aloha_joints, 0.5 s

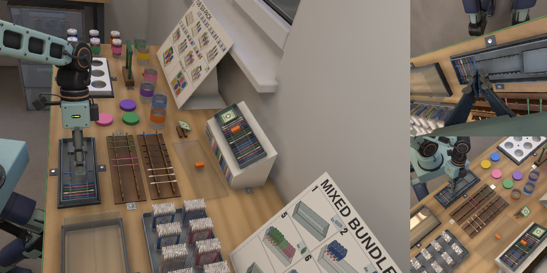R joints -101 -29 -59 139 -43 75 50, 289 27 44, 10 -32 -94, -26 90 -34, 0. Torso joints 135. Camera 480 -592 701, 13 77 -63, 98 -2 18
[-1.754, -0.508, -1.027, 2.423, -0.757, 1.306, 0.869, 0.00, 0.135]

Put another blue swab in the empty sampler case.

[-1.743, -0.511, -1.053, 2.440, -0.779, 1.280, 0.859, 0.00, 0.135]
